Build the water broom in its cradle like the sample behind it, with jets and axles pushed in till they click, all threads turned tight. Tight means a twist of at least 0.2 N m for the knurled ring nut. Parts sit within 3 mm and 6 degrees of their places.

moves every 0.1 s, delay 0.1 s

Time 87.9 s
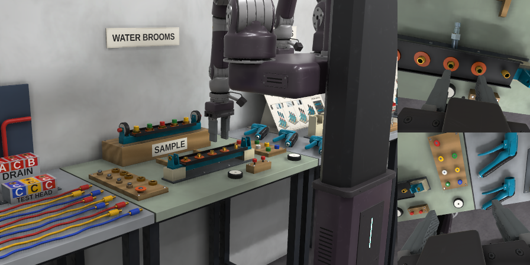C513 R573556706500600499573501568094e583439671 L510595647500600501573499568045e515473624

L465500457
L466500456
L466500456
L466500457
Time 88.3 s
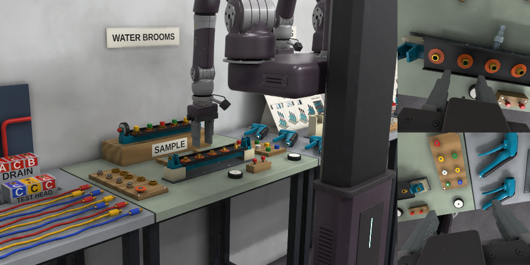C513 R573556706500600499573501568094e583439671 L496595630500600501573499569045e502470616

Re500500501 L465500457e469500471
Re499500502 L466500456e472501464
Re499500502 L465500456e475502460
L465500457500500500500e473502463
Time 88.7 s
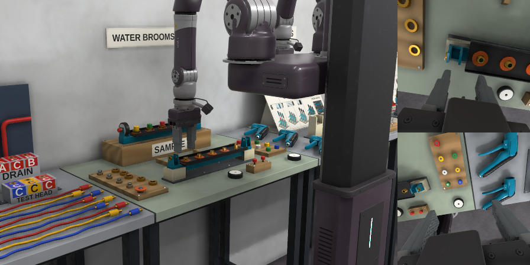C513 R573556706500600499573501568094e583438672 L482595613500600500573500568045e490470603

L465500457e471502466
L465501457e471502466
Re500501500 L465501457e474503463
L466502457500500500500
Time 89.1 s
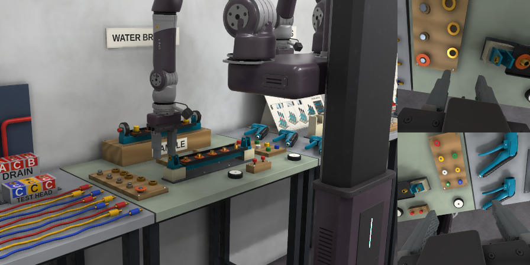C513 R573556706500600499573501568094e583438671 L467596596500600500573499569045e478471588

L467504459
L474514466
L482522475
L490523486
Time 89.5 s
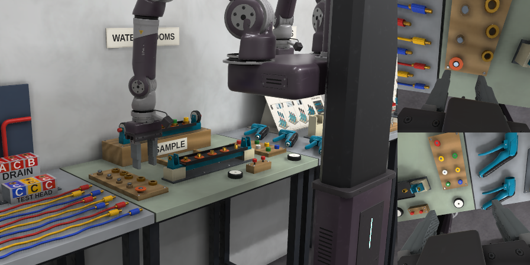C513 R573555705500600499573501568094e583438672 L456601582501600501573499569045e470476576

L496519494
L500511498
hold
hold
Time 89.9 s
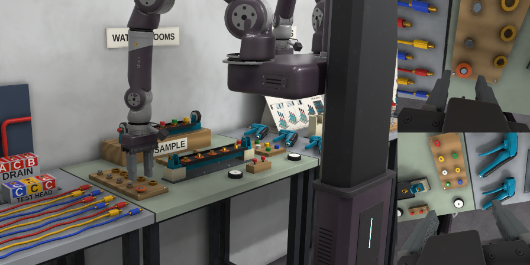C513 R573555706500600499573501568094e583438672 L455607581500600501573499568045e468481576

hold
L500505500
L500511500
L500514500
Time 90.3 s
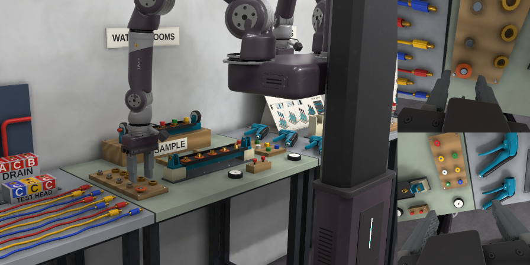C513 R573555706500600499573501568094e583438672 L455609581500600500573499569045e468484576

L501514500
L501513500
L501510499
L501505499
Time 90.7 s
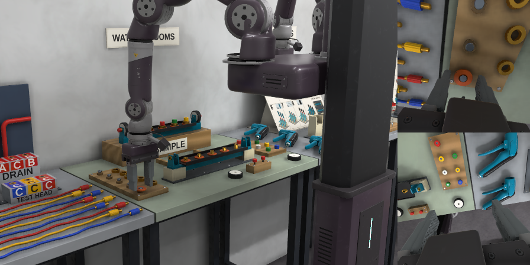C513 R573555706500600499573501568094e583438671 L455614581500600500573499568045e467489576

hold
hold
L500499500500500500460
L500500500500500500460
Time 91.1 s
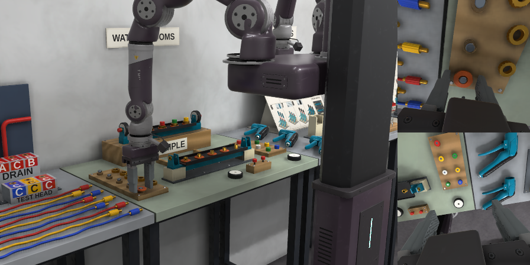C513 R573555706500600499573501568094e583438672 L455615581500600500573499569032e467490576

L501500499500500500468
hold
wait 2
L500491499
L500481500
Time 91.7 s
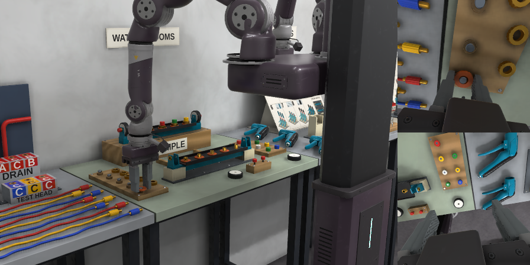C513 R573556706500600499573501568094e583438672 L455615581500600500573499569032e467488576

L503467502
L507459507
L516461518
L525469528
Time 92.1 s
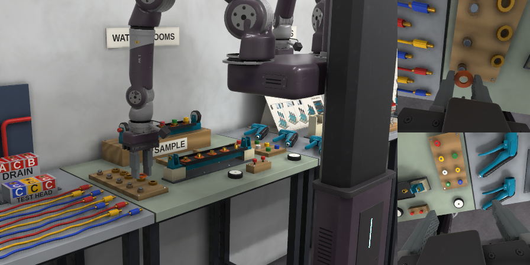C513 R573555705500600499573501568094e583438672 L457601583500600500573500569032e471474579

L532482536
Re500500501 L535494541e527494535
L536500543e529501537
L536501542e531501535
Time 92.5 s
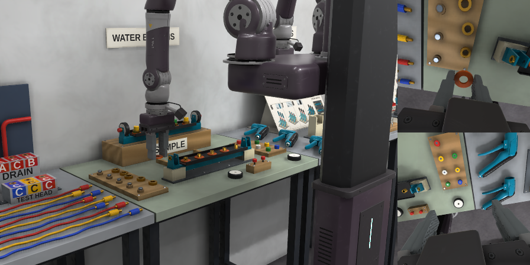C513 R573555706500600499573501568094e583438672 L470595598500600500573500569032e481469593

L537501542e533503532
L536501542e534504530
L536500542e535504528
Re500501501 L537500542e535504526
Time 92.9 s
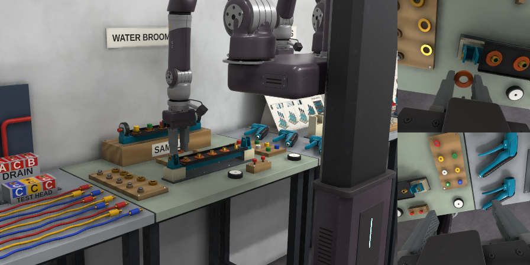C513 R573555706500600499573501568094e583438672 L485595616500600499573501569032e495470606

L537501542
L537501542
L537502542501500499500
L537502542
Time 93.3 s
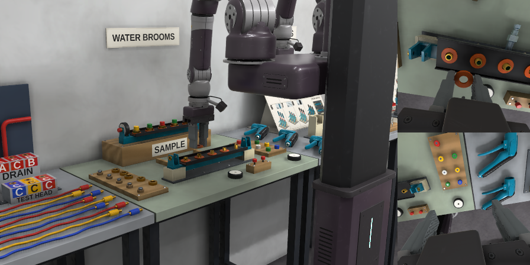C513 R573556706500600499573501568094e583438672 L500596633499600499573501569032e509473616

L537501541
L537501541
L537501541
L536502541
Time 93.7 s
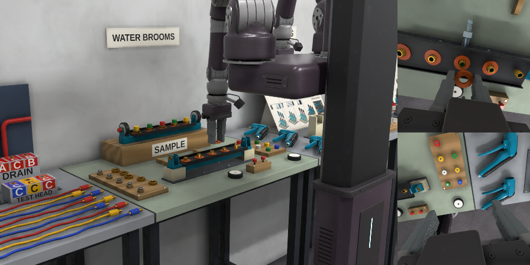C513 R573556706500600499573501568094e583438672 L515597651499600499573501569032e521477623

L534502539
L531504535
L522509523
L511513511
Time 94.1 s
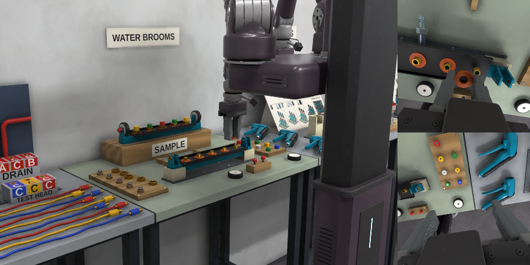C513 R573556706500600499573501568094e583438672 L528598666499600499573501569032e529485627

L504509503
L501503500
hold
hold
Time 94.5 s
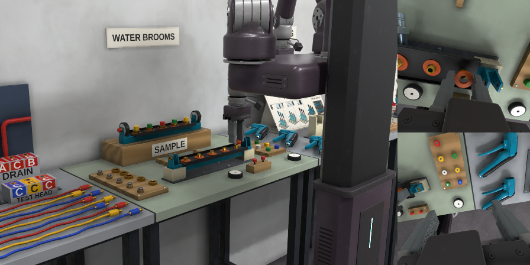C513 R573556706500600499573501568094e583438671 L530601668500600500573500569032e529488628

hold
L501501499
L501503498
L501505498
L500505498
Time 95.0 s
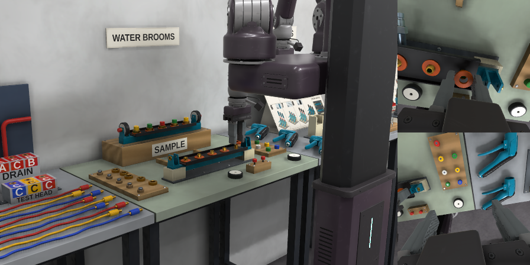C513 R573556706500600499573501568094e583438672 L530602668500600500573500569032e530489628

L500504499
L500504499
L500505499
L500506498
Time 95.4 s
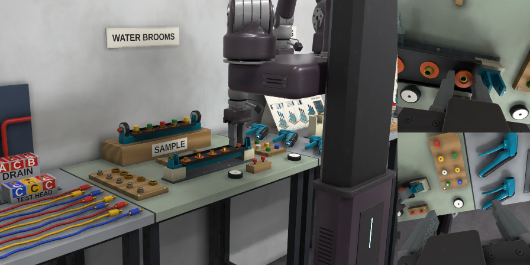C513 R573556706500600499573501568094e583438672 L530605668500600500573500569032e530491628

L500504499
L500504499
hold
hold
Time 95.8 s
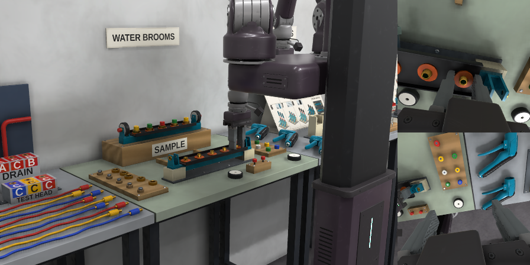C513 R573556706500600499573501568094e583438672 L530607668500600500573500569032e530493628

hold
L500499498500500500510
L500499498500500500508
L500499499
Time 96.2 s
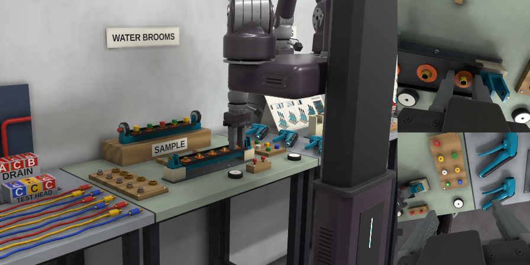C513 R573556706500600499573501568094e583438672 L530607668500600500573500569041e530493628

hold
L500494499
L500486499
L496477495
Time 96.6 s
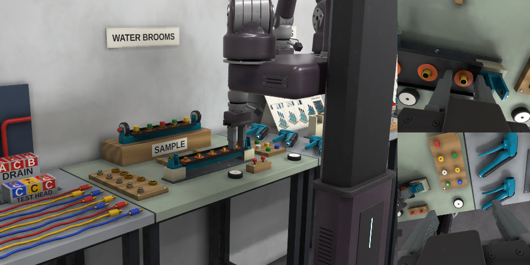C513 R573556706500600499573501568094e583438672 L530604668500600500573500569040e530491628

L489469487500500500497
L479472477
L470483467
L464494460
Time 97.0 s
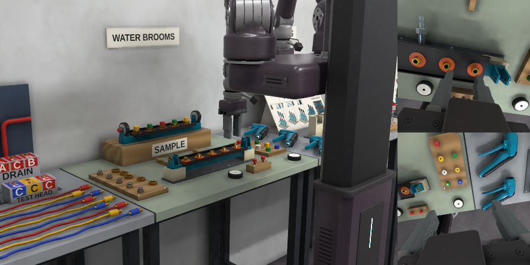C513 R573556706500600499573501568094e583438672 L523594660500600500573500568037e524478624

L462498459
L461499459
L462499459
L462499458
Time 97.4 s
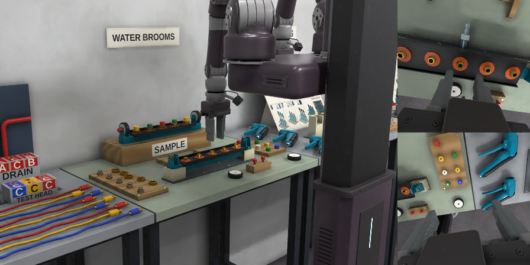C513 R573556706500600499573501568094e583438672 L507594644501600500573499569037e513473618

L462499458
L462500458
L461500458
L461500458
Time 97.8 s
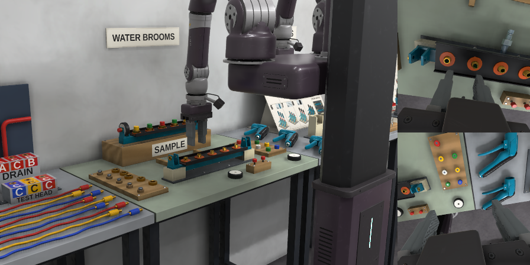C513 R573556706500600499573501568094e583438672 L491594627501600500573499569037e499470610

L461499459
L462499458
L462499459
L463503459
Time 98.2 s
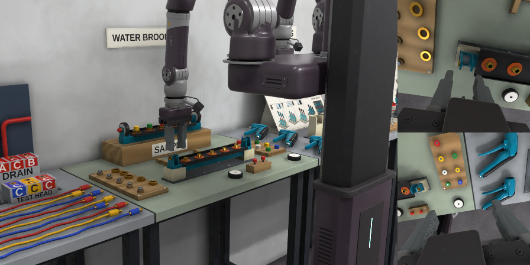C513 R573556706500600499573501568094e583438672 L475594611501600501573499568037e486469599

L465508461
L472516469499500501500
L483526480
L492529489
